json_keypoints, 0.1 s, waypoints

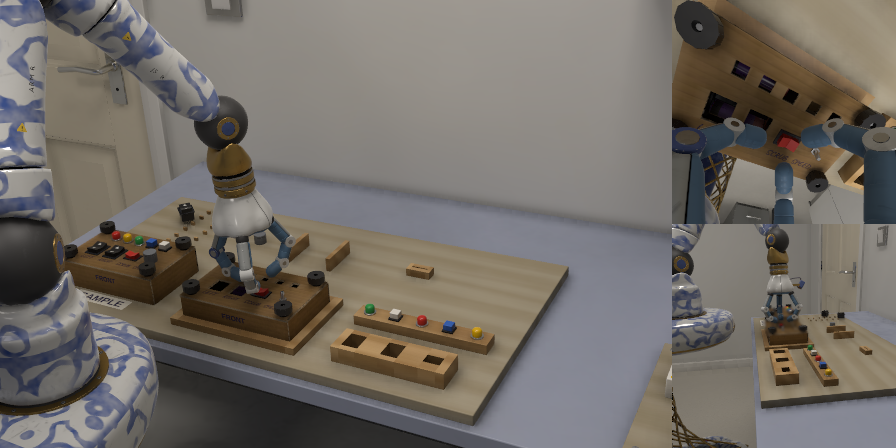R 394 -96 84, 2 -10 -100, -1 -100 10, 36, tips 0 -26 132, 23 13 133, -23 13 133. Base. Camera -592 -832 766, 77 46 -44, 48 -87 -7
{"arm": {"points": [392.2, -84.7, 202.9, 394.6, -68.2, 80.8, 393.9, -124.2, 86.2], "thumb": [0.0, -26.3, 132.4], "index": [22.6, 12.9, 132.9], "middle": [-22.6, 13.0, 133.0]}, "base": [0.0, 0.0, 0.000]}

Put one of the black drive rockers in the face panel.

{"arm": {"points": [473.1, 13.7, 223.2, 483.0, 37.4, 101.5, 466.9, -26.0, 105.5], "thumb": [0.0, -30.8, 132.4], "index": [25.9, 15.1, 132.9], "middle": [-26.9, 15.7, 133.0]}, "base": [0.0, -0.8, 0.000]}
